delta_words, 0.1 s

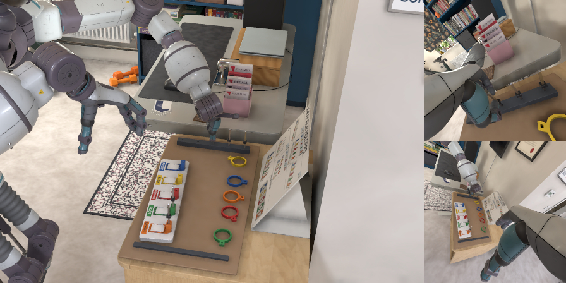R -215 706 1081, 0 100 0, 75 0 67, 119, tips 21 -14 152, 30 130 154, 6 130 155. L 42 1164 1813, 0 99 12, -1 12 -99, 6, tips 24 -39 133, 26 -77 135, 9 -54 93. Camera 1230, 2 55 84, 100 -3 0

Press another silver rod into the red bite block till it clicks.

R right 0t500500500i500500500m500500500 L down 5 tipaway 0 close 1t500501500i500499500m500500500
